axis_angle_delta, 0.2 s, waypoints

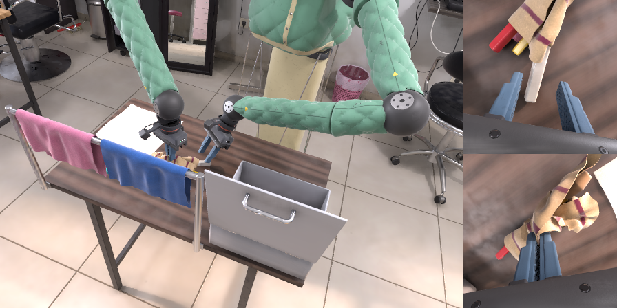R 767 6 857, 0 0 -100, -6 -100 0, 3. L 649 60 812, 45 -21 -87, -42 -91 0, 42. Camera 1330 587 1653, -62 -38 -69, -60 80 10

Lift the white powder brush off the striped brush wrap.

right position: 0.0 0.0 0.0; rotation: 0.14 -0.10 0.98 0.6; gripper: 0.4
left position: 0.9 -0.3 -2.4; rotation: -0.29 -0.96 -0.04 0.5
